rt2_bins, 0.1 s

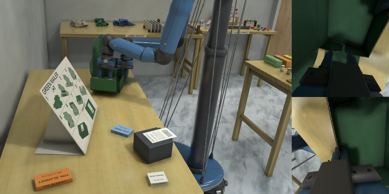R 397 -27 34, 0 21 -98, 100 2 0, 7. L 480 114 81, 9 0 -100, -100 0 -9, 45. Base. Camera 56 1596 671, 11 -91 -41, -99 -15 6

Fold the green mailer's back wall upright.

0 128 128 128 128 128 128 174 127 128 127 129 129 128 134 128 128 128
